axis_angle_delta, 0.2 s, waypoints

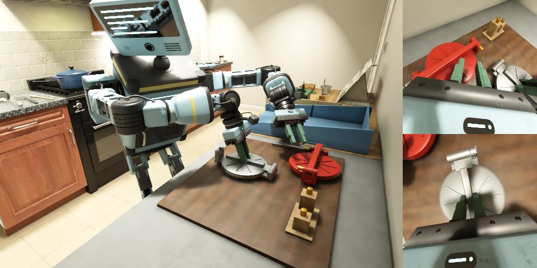R 552 98 59, 33 15 -93, 42 -91 0, 16. L 636 258 114, 74 -36 -57, -44 -90 -1, 27. Base. Camera 1063 -402 452, -78 49 -39, 54 84 -3

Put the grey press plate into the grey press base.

right position: -0.1 0.0 0.3; rotation: 0.48 -0.69 0.54 0.3; gripper: 0.0
left position: -0.1 0.0 0.1
base: 0.0 0.0 0.0
